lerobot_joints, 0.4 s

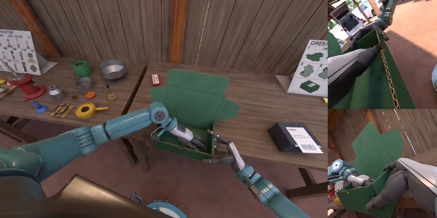R joints 19 44 -55 96 12 27 90, 414 -67 841, 0 98 -19, 94 6 33, 73, tips 16 -12 123, 21 108 123, 7 44 74. L joints 38 25 -51 98 65 -65 -29, 407 26 776, -12 -10 -99, -22 97 -7, 28, tips 56 -104 74, 26 -143 97, 4 -149 104. Torso joints 283. Base. Head 20 50. Camera 149 27 1333, 61 22 -76, 34 -94 0
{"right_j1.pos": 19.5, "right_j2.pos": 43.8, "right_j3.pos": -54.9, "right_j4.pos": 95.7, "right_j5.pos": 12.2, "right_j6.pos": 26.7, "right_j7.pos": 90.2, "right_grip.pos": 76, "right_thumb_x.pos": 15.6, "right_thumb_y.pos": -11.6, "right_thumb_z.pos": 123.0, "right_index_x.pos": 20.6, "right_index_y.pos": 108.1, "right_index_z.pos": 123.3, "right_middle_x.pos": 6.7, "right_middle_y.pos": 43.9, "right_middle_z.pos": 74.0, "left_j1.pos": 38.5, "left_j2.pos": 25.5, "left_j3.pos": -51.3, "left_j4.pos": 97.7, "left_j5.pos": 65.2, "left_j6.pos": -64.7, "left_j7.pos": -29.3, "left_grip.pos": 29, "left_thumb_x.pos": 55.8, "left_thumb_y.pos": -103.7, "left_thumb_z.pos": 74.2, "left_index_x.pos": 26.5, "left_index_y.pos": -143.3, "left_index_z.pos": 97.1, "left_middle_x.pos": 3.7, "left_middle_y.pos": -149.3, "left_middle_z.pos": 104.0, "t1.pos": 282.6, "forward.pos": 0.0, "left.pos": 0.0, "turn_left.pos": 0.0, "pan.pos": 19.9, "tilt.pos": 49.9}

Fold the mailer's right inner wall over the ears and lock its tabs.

{"right_j1.pos": 20.4, "right_j2.pos": 44.2, "right_j3.pos": -56.8, "right_j4.pos": 96.4, "right_j5.pos": 12.5, "right_j6.pos": 24.6, "right_j7.pos": 92.4, "right_grip.pos": 60, "right_thumb_x.pos": 14.5, "right_thumb_y.pos": -10.4, "right_thumb_z.pos": 123.3, "right_index_x.pos": 4.6, "right_index_y.pos": 94.5, "right_index_z.pos": 125.1, "right_middle_x.pos": 6.4, "right_middle_y.pos": 43.0, "right_middle_z.pos": 72.7, "left_j1.pos": 39.3, "left_j2.pos": 24.5, "left_j3.pos": -51.8, "left_j4.pos": 97.4, "left_j5.pos": 65.8, "left_j6.pos": -65.3, "left_j7.pos": -29.9, "left_grip.pos": 36, "left_thumb_x.pos": 56.0, "left_thumb_y.pos": -103.7, "left_thumb_z.pos": 74.2, "left_index_x.pos": 27.3, "left_index_y.pos": -143.8, "left_index_z.pos": 96.3, "left_middle_x.pos": 9.7, "left_middle_y.pos": -163.9, "left_middle_z.pos": 82.5, "t1.pos": 281.9, "forward.pos": 0.0, "left.pos": -0.1, "turn_left.pos": 0.0, "pan.pos": 19.8, "tilt.pos": 49.9}
